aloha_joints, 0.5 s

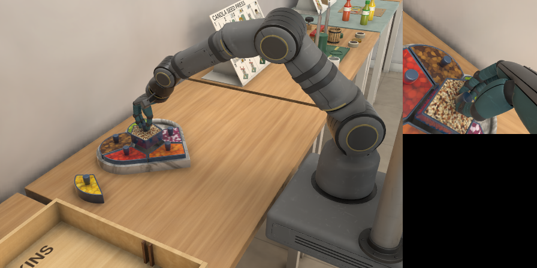R joints -30 35 -27 91 3 22 22, 609 63 899, 1 0 -100, 98 -21 1, 11, tips 13 28 104, 20 51 106, 5 51 105. Torso joints 502. Base. Camera -76 826 1467, 47 -72 -51, -85 -53 -2
[-0.524, 0.611, -0.477, 1.582, 0.053, 0.391, 0.379, 0.13, 0.013, 0.028, 0.104, 0.020, 0.051, 0.106, 0.005, 0.051, 0.105, 0.502, 0.000, 0.000, 0.000]

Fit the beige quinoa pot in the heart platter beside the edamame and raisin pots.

[-0.542, 0.627, -0.494, 1.587, 0.047, 0.373, 0.402, 0.00, 0.014, 0.038, 0.101, 0.019, 0.045, 0.104, 0.005, 0.046, 0.103, 0.502, 0.000, 0.000, 0.000]
